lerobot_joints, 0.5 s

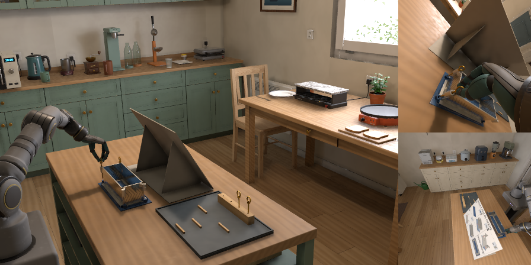R joints -46 58 28 55 -69 76 93, 451 432 109, 7 -12 -99, 97 -21 9, 1, tips 12 31 104, 18 43 105, 3 47 105. Torso joints 578. Base. Camera 66 -1125 716, 45 84 -31, 87 -48 -4
{"j1.pos": -46.0, "j2.pos": 57.9, "j3.pos": 27.9, "j4.pos": 54.9, "j5.pos": -68.8, "j6.pos": 76.1, "j7.pos": 93.2, "grip.pos": 1, "thumb_x.pos": 12.3, "thumb_y.pos": 31.1, "thumb_z.pos": 104.4, "index_x.pos": 18.0, "index_y.pos": 43.0, "index_z.pos": 105.3, "middle_x.pos": 3.1, "middle_y.pos": 46.6, "middle_z.pos": 105.4, "t1.pos": 577.9, "forward.pos": 0.0, "left.pos": 0.0, "turn_left.pos": 0.0}

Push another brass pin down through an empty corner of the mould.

{"j1.pos": -45.0, "j2.pos": 59.7, "j3.pos": 29.9, "j4.pos": 55.7, "j5.pos": -71.5, "j6.pos": 75.6, "j7.pos": 95.2, "grip.pos": 0, "thumb_x.pos": 12.7, "thumb_y.pos": 36.9, "thumb_z.pos": 102.6, "index_x.pos": 17.4, "index_y.pos": 38.7, "index_z.pos": 103.7, "middle_x.pos": 3.3, "middle_y.pos": 44.7, "middle_z.pos": 104.2, "t1.pos": 577.4, "forward.pos": 0.2, "left.pos": 0.2, "turn_left.pos": 0.0}
